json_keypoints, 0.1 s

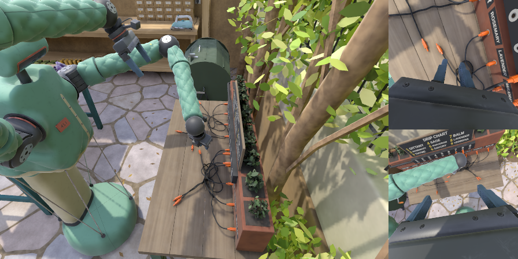R 556 33 1380, 50 0 -87, 1 -100 0, 110. L 796 50 932, 19 31 -93, 85 -52 1, 29. Base. Camera 817 -718 1761, -7 73 -68, 100 8 -1
{"right": {"points": [495.8, 32.8, 1484.4, 555.4, 98.1, 1380.4, 556.2, -31.9, 1380.5]}, "left": {"points": [772.8, 12.8, 1043.4, 816.9, 37.0, 931.8, 775.4, 62.4, 931.5]}, "base": [0.0, 0.0, 0.000]}

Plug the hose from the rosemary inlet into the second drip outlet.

{"right": {"points": [494.5, 33.0, 1485.0, 554.2, 98.3, 1381.0, 555.0, -31.7, 1381.1]}, "left": {"points": [773.5, 32.0, 1021.2, 805.9, 66.5, 908.3, 758.4, 77.0, 908.4]}, "base": [0.0, -0.1, 0.000]}
